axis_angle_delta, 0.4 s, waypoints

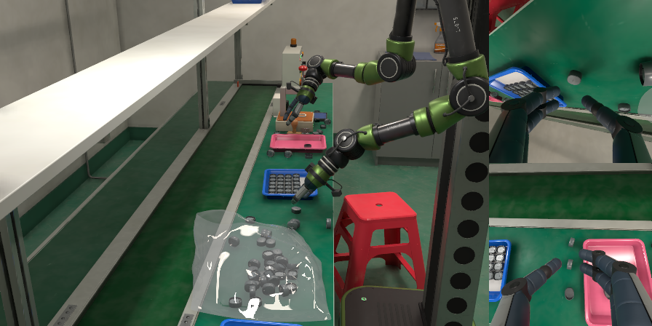R 468 -352 152, 52 7 -85, 14 -99 0, 26, tips 0 -22 145, 12 21 147, -12 21 147. L 391 155 60, 48 -42 -77, 47 86 -18, 32, tips 0 25 145, 12 -24 146, -12 -24 146. Base. Camera 305 1668 749, 16 -92 -36, -99 -16 -2

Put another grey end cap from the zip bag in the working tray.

right position: 0.0 0.0 0.0; gripper: 2.6; thumb: 0.0 0.0 0.0; index: 0.0 0.0 0.0; middle: 0.0 0.0 0.0
left position: 1.1 -0.6 -3.1; rotation: -0.28 0.39 0.88 2.2; gripper: 3.2; thumb: 0.0 0.0 0.0; index: 0.0 -0.1 0.0; middle: 0.0 0.0 0.0
base: 0.0 0.0 0.0
